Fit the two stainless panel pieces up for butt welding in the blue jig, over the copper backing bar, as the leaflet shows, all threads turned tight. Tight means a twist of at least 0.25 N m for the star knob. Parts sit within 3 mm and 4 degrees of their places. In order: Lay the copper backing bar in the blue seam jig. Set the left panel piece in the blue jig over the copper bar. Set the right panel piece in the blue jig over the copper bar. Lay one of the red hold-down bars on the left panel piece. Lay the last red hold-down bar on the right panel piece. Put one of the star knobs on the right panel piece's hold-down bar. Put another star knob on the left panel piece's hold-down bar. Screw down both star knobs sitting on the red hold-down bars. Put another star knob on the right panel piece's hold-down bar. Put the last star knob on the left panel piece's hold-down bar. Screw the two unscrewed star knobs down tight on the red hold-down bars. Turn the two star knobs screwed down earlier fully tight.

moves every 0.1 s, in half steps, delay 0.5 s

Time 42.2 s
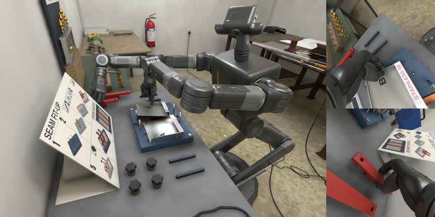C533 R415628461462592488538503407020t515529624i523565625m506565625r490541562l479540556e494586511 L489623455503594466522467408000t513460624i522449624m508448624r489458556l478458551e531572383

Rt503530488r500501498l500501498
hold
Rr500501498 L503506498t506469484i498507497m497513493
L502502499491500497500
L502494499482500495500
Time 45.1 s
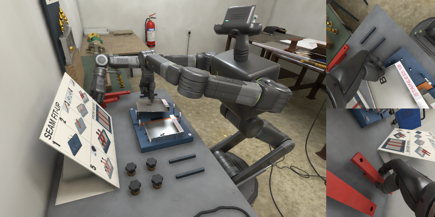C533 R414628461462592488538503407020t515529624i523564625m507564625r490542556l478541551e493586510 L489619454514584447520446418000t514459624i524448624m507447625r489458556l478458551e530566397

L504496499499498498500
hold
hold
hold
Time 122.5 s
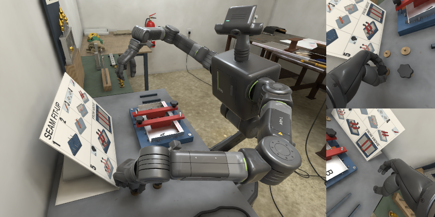C533 R457593472500600500423500436047t515516624i524577625m506577625r490540566l478539559e515556555 L481628337500600500574500433030t515475624i524430625m506430625r490460564l479461557e573587327

L493434595500470500500m500506498l500500498
L492450601500470500500t502486496m500507498r500499498l500500498
L491468611500470500500t502484496i499509498l500499498e468464523
L492482613500470500500t502482496m500508498e464466528
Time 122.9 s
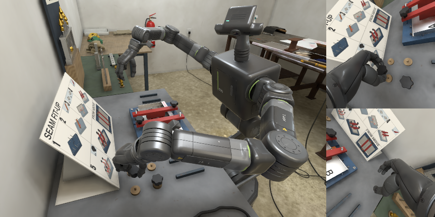C533 R457593472500600500423500436047t515516624i524577625m506577625r490540566l478539559e516556555 L480613346500600500582500443030t515475624i524431625m506430625r490460560l479460555e574579327

L491490615501470502500t502480495i498510498m500509497r499499499e456468536
L491494615501470502500
L491498615500472500500t502481495r499499499
L491500615500472500500t502483495r500498499
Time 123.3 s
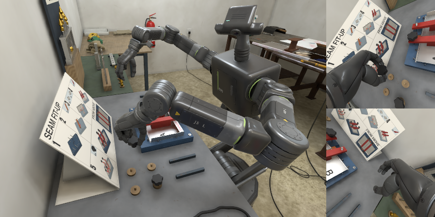C533 R457593472500600500423500436047t515516624i524577625m506577625r490540566l478539559e515556555 L478600366501600499592499461030t515476624i524431625m506430625r491459558l479460552e569572330

L490500614500472500500t502483496m500508498e437470572
L492502613500470500500t501485497i499509498m500507498e438470581
L493512603500472500500t501487497i499507498m500506498e442480583
L493524585501476502500t501488497m500505498e453494571
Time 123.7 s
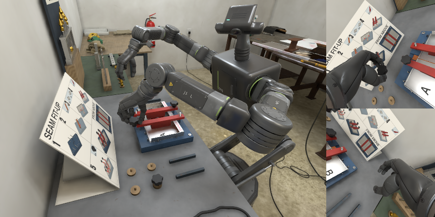C533 R457593472500600500423500436047t515516624i524577625m506577625r490540566l478539559e516556555 L476599390500600499598500482030t515475624i524431626m506430625r490458557l478459551e559565339

L498534556501482502500t501489498i499506499m500505499
L500538526500490500500
L502524506
L502508499
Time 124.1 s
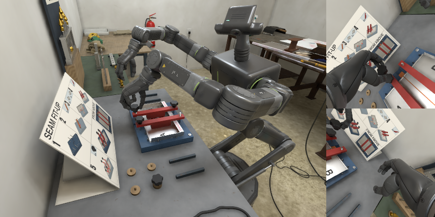C533 R457594472500600500423500436047t515516624i524577625m506577625r490540566l478539559e515556555 L473600414501600499600499502030t515476624i524431626m506430625r490457556l478459551e546560355

L503498498
Lt501490498
Li499505499m500504499
Lt501491498
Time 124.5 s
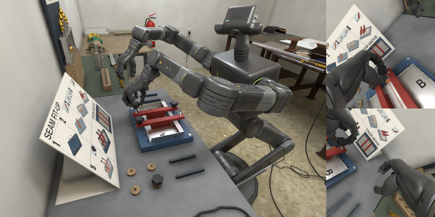C533 R457594472500600500423500436047t515516624i524577625m506577625r490540566l478539559e515556555 L472607425501600499599499513031t515476624i524431626m506430625r490457556l478459551e541562362

R502498499
hold
hold
L502498496
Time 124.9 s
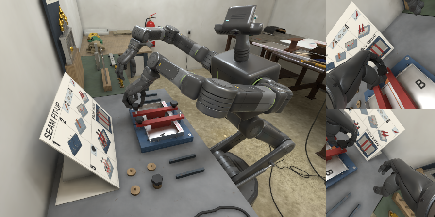C533 R457593472500600500423500436047t515516624i524577625m506577625r490540566l478539559e515556555 L472608425501600499599499513031t515476624i524431626m506430625r490457556l478459551e541562362

hold
L503498498
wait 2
L503500501497498502500
L503502501492498503500
L503508501
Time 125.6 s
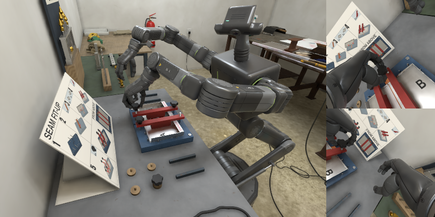C533 R457594472500600500423500436047t515516624i524577625m506577625r490540566l478539559e515556555 L472608424501600499599499513031t515476624i524431626m506430625r490457556l478459551e541562362

L503512501
L504516499
L503514498500508500500
L501510497502544499500t501492499
L502504496504582495500e522530450
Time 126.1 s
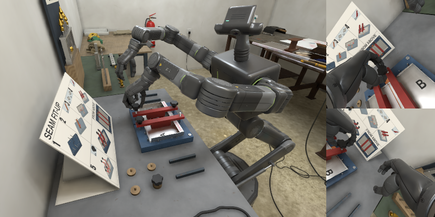C533 R457594472500600500423500436047t515516624i524577625m506577625r490540566l478539559e515556555 L472609424500600495599501514031t515476624i524431626m506430625r490457556l478459551e541561363

L502502496505596497500
L502502496505594497500t500491498
L503502498503592498500t500492498m500503499
L503502498503594498500i500505499
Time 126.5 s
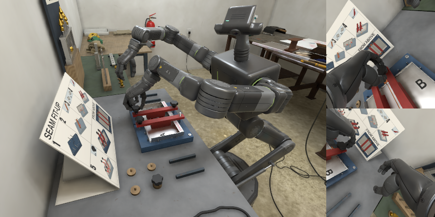C533 R457594473500600500423500436047t515516624i524577625m506577625r490540566l478539559e515556555 L472612425500600495600501508031t515476624i524430626m506430625r490457556l478459551e541564360

L503500498504588499500r500500501
L502500499504558499500t499491498m500504499
L502500499503524501500t500490498i499506499
L504500499t500489498m500504499r500500499
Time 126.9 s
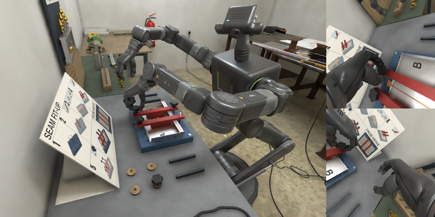C533 R457594472500600500423500436047t515516624i524577625m506577625r490540566l478539559e515556555 L472612424500600498584499446031t516476625i524430626m506430625r490457556l478459551e544572353

hold
Lt500492498i499504499m500503499
L502500499500502500500t500497500i500501500m500501500r500500501
L502500499500504500500t500501500i500499500m500499500
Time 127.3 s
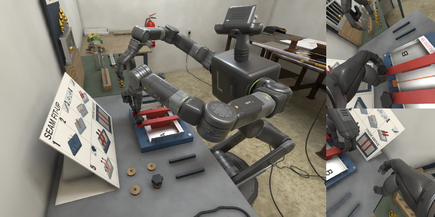C533 R457594472500600500423500436047t515516624i524577625m506577625r490540566l478539559e515556555 L472612424500600500548500412031t516477624i524431626m506430625r490457557l478459551e542579356

Lt500502500i500499500m500499500
L503496498t500499500
L506472491500496500500t501500500
L509448480500490500500t500503500i500496500m500496500
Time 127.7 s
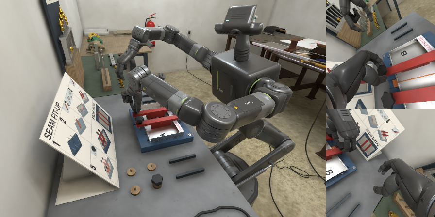C533 R457593472500600500423500436047t515516624i524577625m506577625r490540566l478539559e515556555 L472612424500600500547500412031t516477624i524431626m506430625r490457556l478459551e542579356

L519454452500476500500t500508500i500490499m500491500r500502503l500502502
L528476425500466500500t499507500i500492499m500492500r500501504l500502505
L531492408500460500500m500496500r500502506l500502505
L530496407500460500500i499500500l500500503
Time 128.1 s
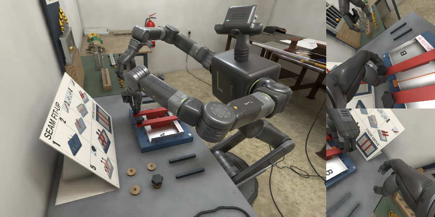C533 R457594472500600500423500436047t515516624i524577625m506577625r490540566l478539559e515556555 L472611424500600500546500411034t516478624i524429626m506429625r490457557l478459551e542578355

L531496408500460500500i500501500r500501504l501500502e563494440
L532496410500460500500l501500502e563490447
L532498410500460500500r500500502e565492453
L531498408500460500500l500500502
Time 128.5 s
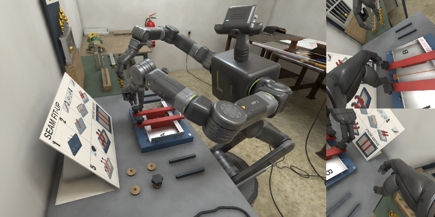C533 R457593472500600500423500436047t515516624i524577625m506577625r490540566l478539559e515556555 L476604413500600500562500421049t516484624i524420625m506420625r490458560l478461554e550575345

L531498408499462498500
L529500409499462498500
L529500409500460500500l500500501
L530502414500460500500
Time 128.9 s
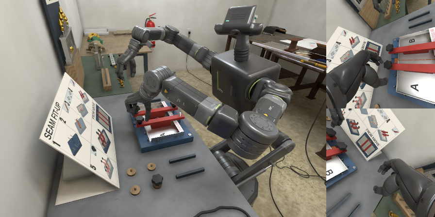C533 R457594472500600500423500436047t515516624i524577625m506577625r490540566l478539559e516556555 L482604393500600500582500443050t515485624i524421625m506420625r490460565l479461558e565574333

L530506414500460500500
L529514417499460498500e550502482
L527526420499460498500e545504485
L524536427500460500500e540510488
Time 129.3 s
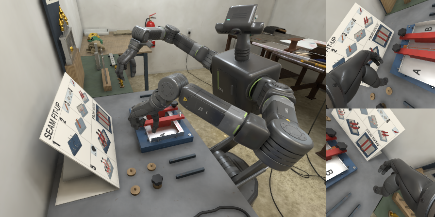C533 R457594472500600500423500436047t515516624i524577625m506577625r490540566l478539559e515556555 L488604374500600500595500469050t515485624i524421625m506420625r490460566l479461559e578575325

L522546438498464501500
L521554451498468501500
L514554467499476498500
L507544481500486500500
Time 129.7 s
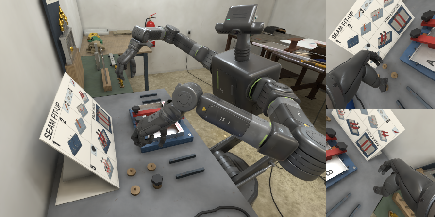C533 R457594472500600500423500436047t515516624i524577625m506577625r490540566l478539559e515556555 L494607356500600501600500498050t515485624i524421625m506420625r490460566l479461560e589576321

L503524493500494500500
L502508499
hold
hold
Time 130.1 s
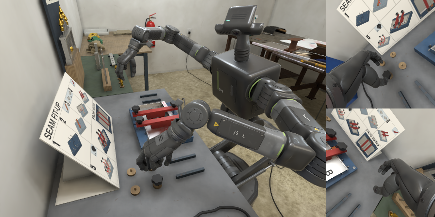C533 R457593472500600500423500436047t515516624i524577625m506577625r490540566l478539559e515556555 L499617344500600500597500523050t515485624i524421625m506420625r490460566l479461560e596579319

hold
hold
L501498504
hold
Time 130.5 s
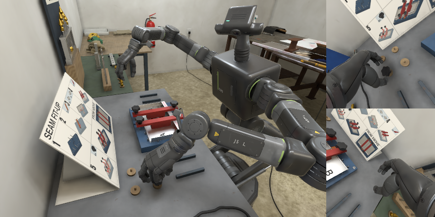C533 R457593472500600500423500436047t515516624i524577625m506577625r490540566l478539559e515556555 L499622342500600500596500527050t515485624i524421625m506420625r490460566l479461560e596581319

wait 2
L501510502500498500500
L501522502500496500500t500497500i500503500m500503500
L501526502500496500500t500492500i500508500m500508500
L501522502500496500500t500495500i500505500m500506500
L501512502t500491499i499504500m500504499r500500499l500500499
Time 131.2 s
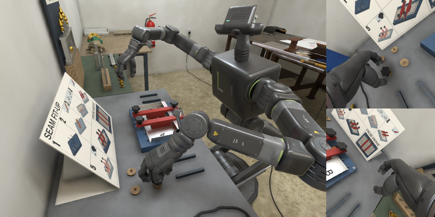C533 R457593472500600500423500436047t515516624i524577625m506577625r490540566l478539559e515556555 L499622342500600500596500527050t515485624i524421625m506420625r490460566l479461560e596581319

Lt500499500i500501500m500502500r500500501l501500500
Lt500497500i500504500m500504500
Lt500502500r500500501
Li500504500m500501500
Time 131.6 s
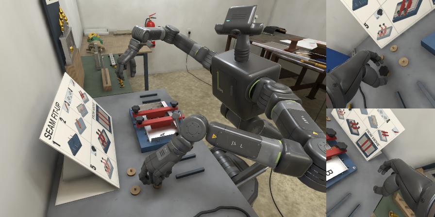C533 R457593472500600500423500436047t515516624i524577625m506577625r490540566l478539559e515556555 L499627342501600500595499530040t515481624i524426625m506425625r490460566l479461560e596582319

L501498502t500491498m500503499r500500499l500500499
R502498499498498501500t500498500i500502500m500502500 L502494503t501478495i499508498m500508497r500500497l500500498
R507500488498488501500 L504480509500496500500t503469490i498513496m500514495l500500497
R511504476500478500500 L508464519500490500500t502475492i498512496m500513495r500500497
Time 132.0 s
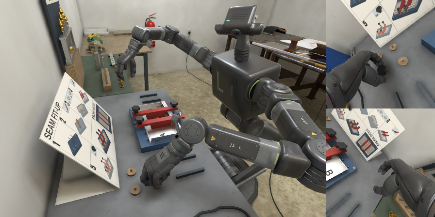C533 R457593472500600500423500436047t515516624i524577625m506577625r490540566l478539559e515556555 L499628343500600500595499530034t515478624i524429625m506429625r490460566l479461560e595582319

R513506465500470500500e486500483 L514466541500480500500t502484496i499508498m500510497r500500497l501500497
R514506460500466500500e483498478 L521474558500470500500t502485496m499509497e469482508
R516508459500464500500 L523480569498464501500r499500497l500500498e455480512
R517508456500462500500 L522480571498462501500t502483496r499500497l500500498
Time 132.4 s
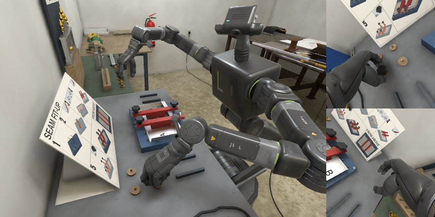C533 R457593472500600500424499435048t515515624i524578625m506578625r490540566l478539559e515556555 L499628343501600500595499531030t515475624i524431625m506430625r490460565l479461558e595582320

R515510457500462500500 L524482573499462498500i498509498m500510497l500500498
R516506454498460501500 L522478571501462497500t502482495r500499497l500499498
R517506456498462501500 L524480570502462499500
R518508455500462500500e477506460 L524478573500462500500t501482495i499508498m500509497l500499499e425466542
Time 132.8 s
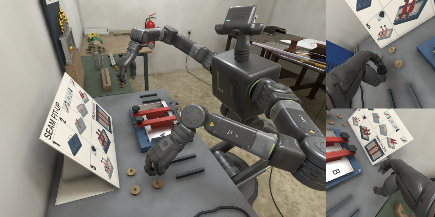C533 R460595464500600500440500420050t515514624i524579625m506579625r490540566l478539559e512557551 L502621352500600501589500546030t515475624i524431625m506430625r491460561l480461555e590579321

R517508456500462500500 L524480573499462498500e428446547
R517508456500462500500 L525480572499462498500r500499499l500499499e432434556
R517508456500462500500 L525480572502462499500e438436562
R517506456500462500500 L524480570502462499500e445428569
